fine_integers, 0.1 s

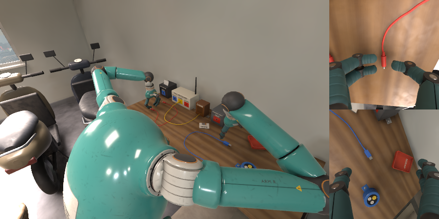R 469 -173 148, 51 9 -86, 81 -39 44, 126, tips 0 -75 146, 12 74 147, -12 74 147. L 393 418 37, 1 0 -100, -100 -7 -1, 25, tips 0 21 130, 12 -20 131, -12 -20 131. Base. Camera -81 -408 622, 48 69 -55, 78 -61 -8
46942,-17306,14844,23455,15901,7187,12610,0,-7490,14558,1152,7365,14673,-1152,7365,14673,39346,41843,3706,-22873,21394,-136,2470,0,2138,12973,1151,-2050,13082,-1152,-2035,13059,0,0,0

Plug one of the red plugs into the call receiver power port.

46966,-17309,14825,23457,15901,7184,12610,0,-7487,14559,1152,7361,14675,-1151,7361,14675,39575,42287,2406,-22686,21593,-137,2442,0,2144,12964,1152,-2061,13074,-1151,-2046,13051,4,2,0
